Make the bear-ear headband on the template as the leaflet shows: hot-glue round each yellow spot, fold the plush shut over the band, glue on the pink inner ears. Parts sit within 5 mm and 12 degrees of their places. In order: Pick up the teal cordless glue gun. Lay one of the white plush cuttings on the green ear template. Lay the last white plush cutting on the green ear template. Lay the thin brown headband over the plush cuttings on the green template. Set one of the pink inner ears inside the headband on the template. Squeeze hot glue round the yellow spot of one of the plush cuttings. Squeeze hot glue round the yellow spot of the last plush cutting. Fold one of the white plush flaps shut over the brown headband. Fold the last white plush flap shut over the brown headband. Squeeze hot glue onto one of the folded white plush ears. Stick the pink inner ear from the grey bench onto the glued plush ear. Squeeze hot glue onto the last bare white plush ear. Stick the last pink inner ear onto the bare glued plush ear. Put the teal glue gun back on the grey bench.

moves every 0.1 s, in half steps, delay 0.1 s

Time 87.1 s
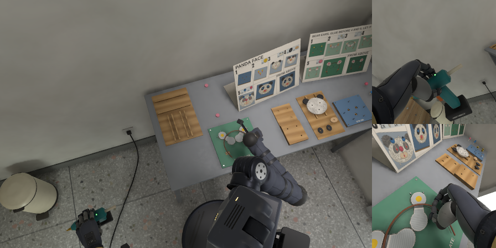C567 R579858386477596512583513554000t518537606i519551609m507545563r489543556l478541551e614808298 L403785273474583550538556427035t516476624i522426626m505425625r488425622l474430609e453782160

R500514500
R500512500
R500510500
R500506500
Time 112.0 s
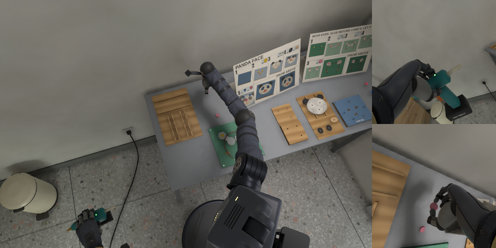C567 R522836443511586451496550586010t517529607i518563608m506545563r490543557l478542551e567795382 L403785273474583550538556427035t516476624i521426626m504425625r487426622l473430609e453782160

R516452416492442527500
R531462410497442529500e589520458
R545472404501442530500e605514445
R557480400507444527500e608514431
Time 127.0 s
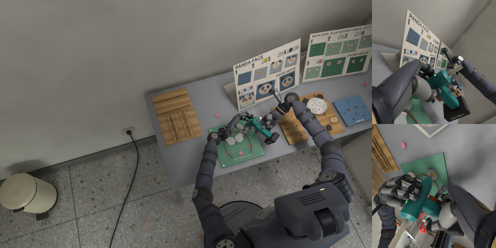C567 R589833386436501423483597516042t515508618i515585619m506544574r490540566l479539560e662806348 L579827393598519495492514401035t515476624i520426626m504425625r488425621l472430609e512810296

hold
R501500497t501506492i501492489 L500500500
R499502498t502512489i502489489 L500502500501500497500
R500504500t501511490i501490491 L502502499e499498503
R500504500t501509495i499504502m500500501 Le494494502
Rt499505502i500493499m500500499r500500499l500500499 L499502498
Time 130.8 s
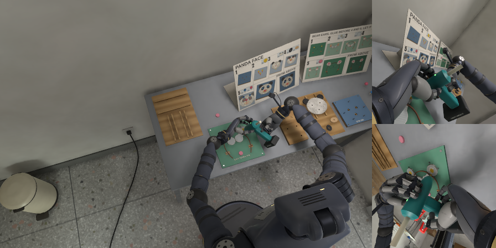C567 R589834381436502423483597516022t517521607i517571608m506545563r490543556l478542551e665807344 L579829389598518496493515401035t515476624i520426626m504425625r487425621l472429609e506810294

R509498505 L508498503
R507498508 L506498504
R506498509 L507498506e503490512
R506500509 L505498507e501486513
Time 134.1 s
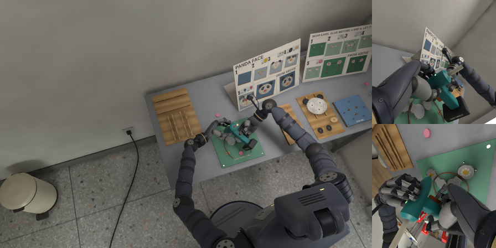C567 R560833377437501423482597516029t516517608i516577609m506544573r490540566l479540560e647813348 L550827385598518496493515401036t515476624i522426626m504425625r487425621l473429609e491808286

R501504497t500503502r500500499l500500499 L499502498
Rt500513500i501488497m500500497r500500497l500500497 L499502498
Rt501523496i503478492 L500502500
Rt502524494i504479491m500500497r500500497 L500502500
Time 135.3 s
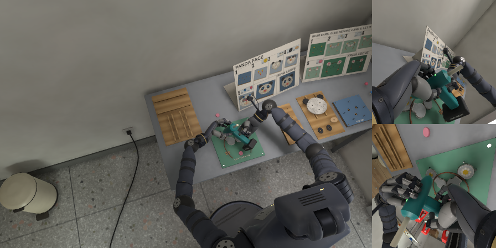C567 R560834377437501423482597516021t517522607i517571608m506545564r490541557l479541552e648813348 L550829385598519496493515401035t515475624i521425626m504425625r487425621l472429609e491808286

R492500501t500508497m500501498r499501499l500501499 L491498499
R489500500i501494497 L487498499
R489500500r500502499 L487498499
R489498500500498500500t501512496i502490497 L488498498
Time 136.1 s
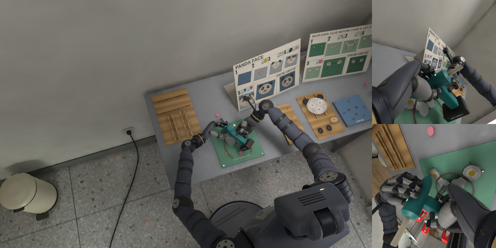C567 R556834376437501422482597516022t517522607i517571608m506546562r490543556l478542551e645814348 L546829384598519496494515401035t515475624i521425626m504425625r487425621l472429609e490808285

R496498491 L496498489
R498500490t501511497i501491497 L497498488
R500500489t501510497 L499498487
R503500490 L502498488e502510488
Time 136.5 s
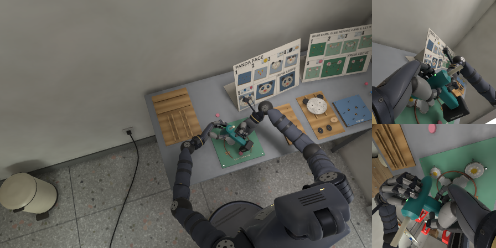C567 R555834374437501422482597516022t517522607i517571608m506546562r490543556l478542551e645814348 L545829382598519496494515401035t515475624i521425626m504425625r487424621l472429609e488809283

R505500491i501492497 L503498490e504510490
R505498491t501509497 L504498490
R508500493 L505498491
R509500494 L508498493
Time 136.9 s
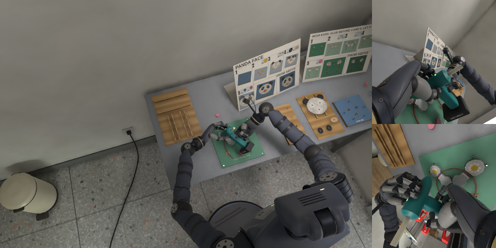C567 R556834372437501422482597516022t517522607i517571608m506546562r490543556l478542551e647815346 L546829380598519496494515401035t515475624i521425626m504425625r487425621l472429609e489810281

R509500496 L509498494
R510500498 L509498496
R511500500 L510498498
R511498500 L511498500
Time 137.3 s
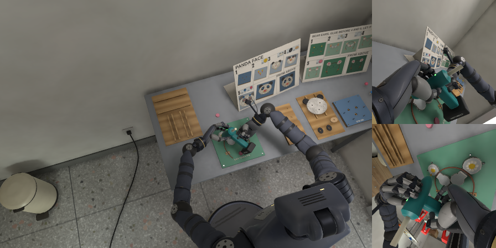C567 R558834372437501422482597516022t517522607i517571608m506546562r490543556l478542551e649815346 L548829380598519496494515401035t515475624i521425626m504425625r487424621l472429609e489811280

R510498503 L509498501
R509500505 L508498503
R509500507 L507498506
R507498508 L507498506
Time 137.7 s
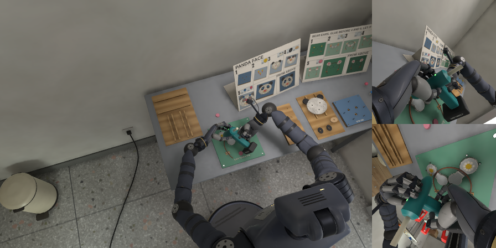C567 R560834372437501422482597516022t517522607i517571608m506546562r490543556l478542551e650814346 L550829380598518496494515401035t515475624i521425626m504425625r487424621l472429609e490811282

R506498509 L505498507
R502500510 L501498508
R500500511 L499498509
R498500512 L497498510
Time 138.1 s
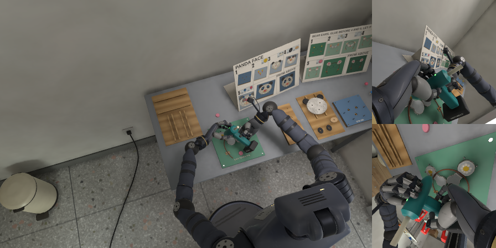C567 R560834374437501422482597516022t517522607i517571608m506546562r490543556l478542551e649814347 L551829382598518496494515401035t515475624i521425626m504425625r487424621l472429609e492811283

R497500510 L497498508r500504500l500502500
hold
hold
hold
R497500503t500505499i500496499 L496498501
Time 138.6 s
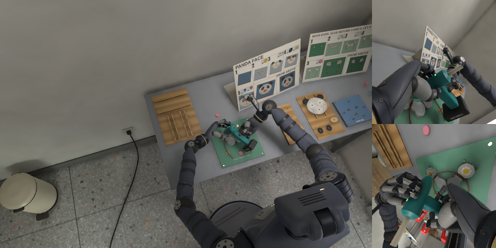C567 R560834376437501422482597516022t517522607i517571608m506546562r490543556l478542551e648813347 L550829384598519496494515401035t515475624i521425626m504425625r487424621l473429609e492810285

R494502507t501500500i500499500 L493498505
R492504507t500498500i500501500 L491498506
R491504506t500498500i500502500 L491498504
R494500502t499497499i500502499 L494494500
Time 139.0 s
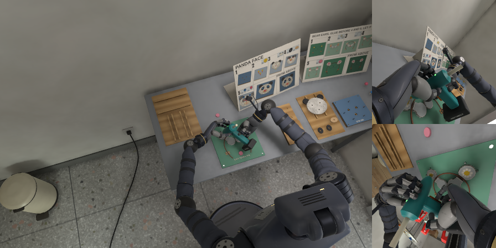C567 R559835377437501422482597516027t517519608i516575609m506546562r490543556l478542551e646813348 L549829385598518496493515401035t515475624i521425626m504425625r487424621l472429609e493809286

R497492499t498493502i499506501m500499503r500499502l500499501 L497488499
R499486498t497491505i498508505m500498507r500497503l500500503 L499484498
R502482499t496492506i498507506m500498507r500498506l500499504 L500480500
R500478500t500498502i500502503m500499507r500499504 L500478500
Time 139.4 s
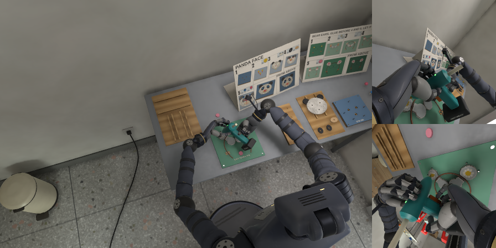C567 R558832377437501422482597516040t514509613i514584613m506543568r490541559l478541554e646813349 L548826385598518496493515401036t515475624i521425626m504425625r487424621l472429609e491809286

R503476501t501502500m500500505l501497504 L499476498
R512478513i501498499m500500504r500500502l501498503 L499478498
R525480529l501499503 L502478499
R535482544i500499500r500500502 L500482500
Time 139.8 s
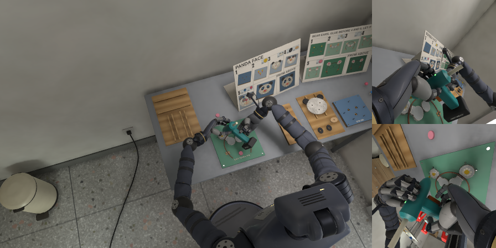C567 R561828380437501422482597516037t515511613i515583613m506543574r490540563l479539558e647811351 L548822385598519496493515401035t515475624i521425626m504425625r487424621l472429609e489808285

R542484550r500500502l500500502 L497482499
R542490550502500499500r500500502 L477478492
R538496545506500498500r500500502 L452472483e462484481
R529498534518500491500 L426464472e448478472
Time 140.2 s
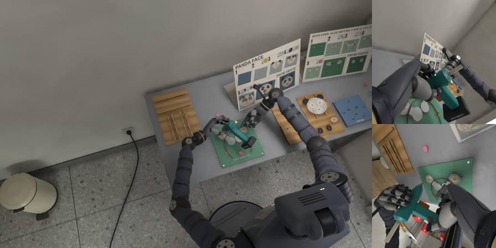C567 R570826391437503422482597518036t515511613i515582614m506543574r490540565l479539560e648806355 L544817383598519496493515401035t515475624i521425626m504425625r487424621l472429609e485806283

R517500521531498485500 L411456467e445476466
R507500508544496480500 L404452465e446474463
R501506497552496475500 L403450464e451472464
R496510491556498473500 L403452464e456472466
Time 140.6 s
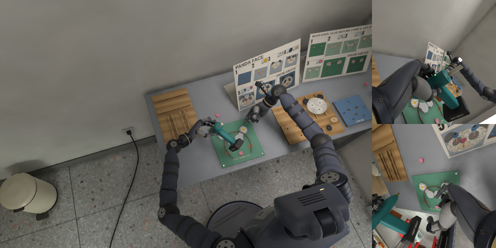C567 R572828394442534427495589545036t515511613i515582614m506543574r490540566l479539560e653802356 L524808376598519496494515401035t515475624i521425626m504425625r487424621l472429609e473800275

R490512487556496473500 L404452465e459470469
R488514481556496473500 L404452465
R487516479556496473500 L402452466e475480476
R486520476556496473500 L404452465
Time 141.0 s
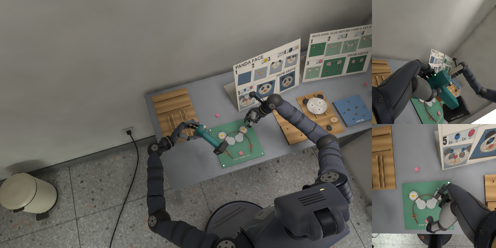C567 R570832391454572448509562578036t515511613i515582614m506543574r490540566l479539560e657801355 L503798369598519496494515401035t515475624i521425626m504425625r487424621l472429609e465794269

R484520476556496473500 L411456467
R484522476554496474500 L427462473
R484522476552498475500 L447474480
R484524476551498477500 L472484490
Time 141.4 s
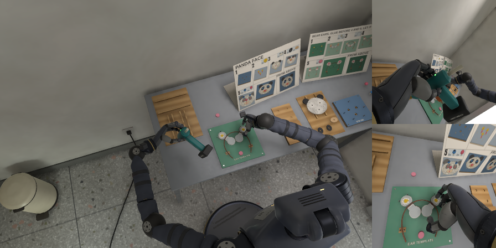C567 R567838387472594480515524596036t515511613i515582614m506543574r490540566l479539560e655804354 L487790363598519496494515401035t515475624i521425626m504425625r487424621l472429609e462790266

R485524478551496477500 L492494497
R487528477550496475500
R487530479550498475500
R488530481549498476500
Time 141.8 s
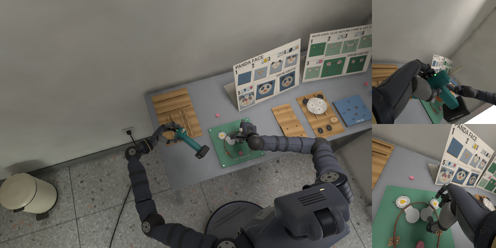C567 R565844384489598516514485598036t515511613i515582614m506543574r490540566l479539560e647809352 L486790363598518496493515401035t515475624i521425626m504425625r487424621l472429609e461789266

R490532485549496478500e462520492
R491530489544496480500
R495524493534498484500
R499514496518500491500
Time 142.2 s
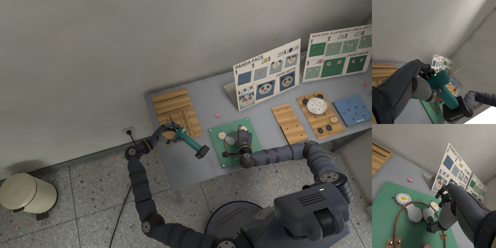C567 R563850383503589546507454589036t515511613i515582614m506543574r490540566l479539560e641813350 L486790363598518496493515401035t515475624i521425626m504425625r487424621l472429609e461790266

R501506497507500497500
hold
hold
hold
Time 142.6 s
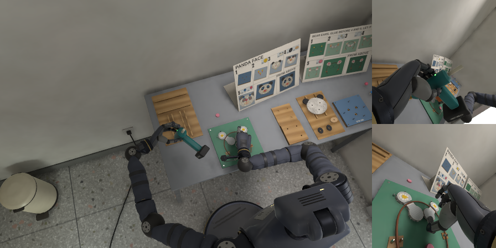C567 R564851383504587549506451587036t515511613i515582614m506543574r490540566l479539560e640814350 L486790363598518496493515401035t515475624i521425626m504425625r487424621l472429609e461790266

R500500500
hold
hold
L503500501
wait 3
R501508502
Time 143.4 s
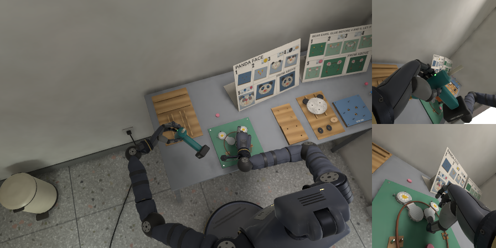C567 R563851383504587548506451587036t515511613i515582614m506543574r490540566l479539560e640814350 L486790363598518496493515401035t515475624i521425626m504425625r487424621l472429609e462790266

R503516503
R504522505
R505522507
R504518509
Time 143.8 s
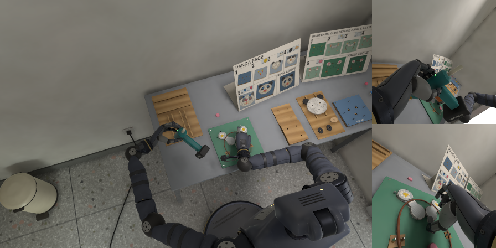C567 R564855384504587548506451587036t515511613i515582614m506543574r490540566l479539560e640814349 L486790363598518496493515401035t515475624i521425626m504425625r487424621l472429609e462790266

R507510512
R509504516
R509500516
R506496510
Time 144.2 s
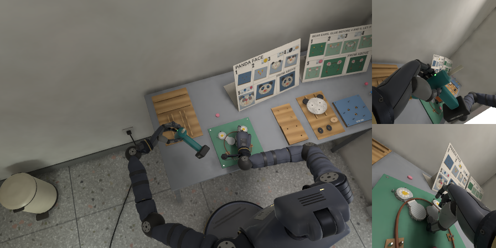C567 R565856387504587548506451587036t515511613i515582614m506543574r490540566l479539560e642814349 L486790363598518496493515401035t515475624i521425626m504425625r487424621l472429609e462790266

R504490505 L500498500
R502480506
R502474506t500501499e503486512
R504470509
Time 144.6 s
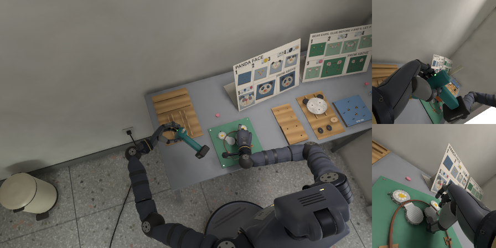C567 R566853387504588548506452587037t515511613i515582614m506543574r490540566l479539560e643812350 L486790363598518496493515401035t515475624i521425626m504425625r487424621l472429609e462790266

R506468515
R510470520
R512472523t499501500
R514478529
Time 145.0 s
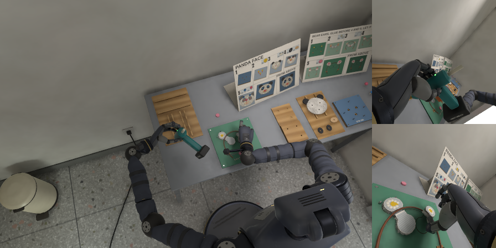C567 R567846391504588548506452587036t516511612i515582614m506543574r490540566l479539560e645809353 L486790363598518496493515401035t515475624i521425626m504425625r487424621l472429609e462789266

R516484534
R517494536
R515500533
R515506531t500499501
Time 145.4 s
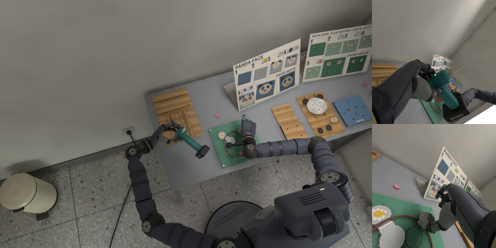C567 R571844398504588548506452587036t515512612i515582614m506543574r490540566l479539560e648806354 L486790363598518496493515401035t515475624i521425626m504425625r487424621l472429609e462789266

R513512527
R512520525e509492505
R511526522
R509524518
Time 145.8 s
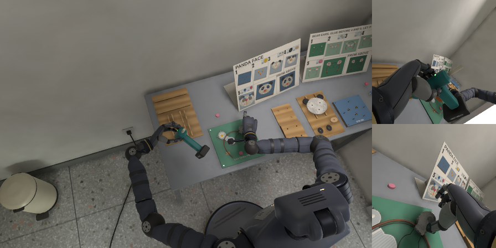C567 R573848404504587548506451587037t515511613i515582614m506543574r490540566l479539560e650805355 L486790363598518496493515401035t515475624i521425626m504425625r487424621l472429609e462790266

R508522514
R506518509
R501516504
R500512500
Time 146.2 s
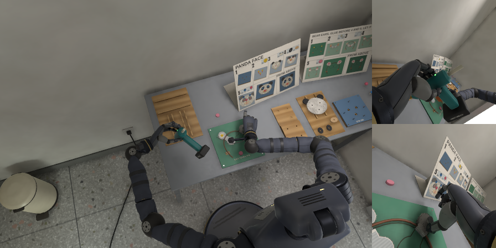C567 R574853406504587548506451587037t515511613i515582614m506543574r490540566l479539560e650806354 L486790363598518496493515401035t515475624i521425626m504425625r487424621l472429609e462790266

hold
Rt501500500
R500500500
R500482500t501499500
R499460498500496500500
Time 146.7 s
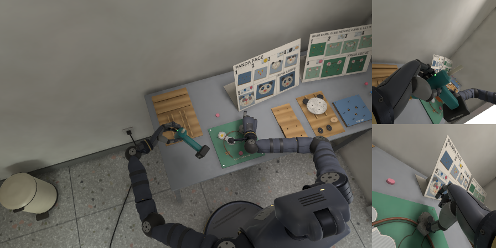C567 R574853406504588548506452587036t515512612i515582614m506543574r490540566l479539560e650806354 L486790363598518496493515401035t515475624i521425626m504425625r487424621l472429609e462790266

R489454489500478500500t500499500
R479464474497458499500e544464512
R473482459497448499500e549462508
R471496449499444503500e548468500
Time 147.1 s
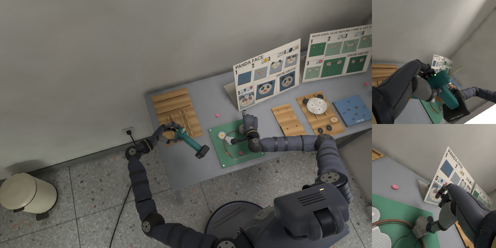C567 R571845403494588547488452587037t515511612i515582614m506543574r490540566l479539560e658799356 L486790363598518496493515401035t515475624i521425626m504425625r487424621l472429609e462790266

R470508441499442503500e545474495
R469510435499442503500e541476494
R470512432501444502500e535478495
R472516436501446502500
